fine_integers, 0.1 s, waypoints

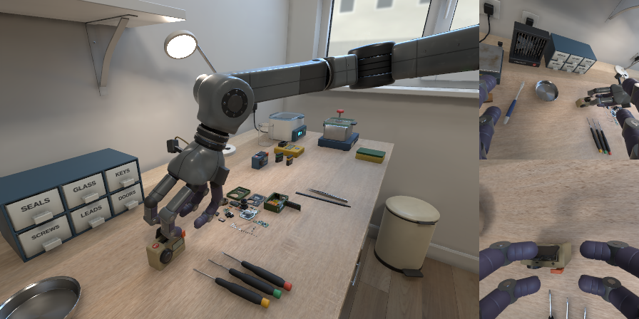R 636 157 55, 24 31 -92, 8 -95 -30, 44, tips 23 -32 156, 22 32 156, -22 32 156, -22 -32 156. L 488 501 322, 79 -39 -48, -20 -89 40, 151, tips 22 88 176, 22 -88 176, -22 -88 176, -22 88 176. Camera 307 416 356, 53 -76 -37, -82 -57 -1
63575,15703,5517,-28007,-574,-3564,4429,2275,-3153,15649,2211,3196,15602,-2211,3165,15630,-2211,-3192,15609,48799,50105,32197,23635,222,12524,15130,2211,8762,17588,2211,-8770,17584,-2211,-8770,17584,-2211,8770,17584

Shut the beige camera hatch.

62057,15265,5017,-28025,-580,-3528,4410,2277,-3149,15658,2211,3228,15604,-2211,3175,15621,-2211,-3202,15602,48782,50106,32219,23639,225,12529,15130,2211,8762,17588,2211,-8771,17584,-2211,-8771,17584,-2211,8771,17584
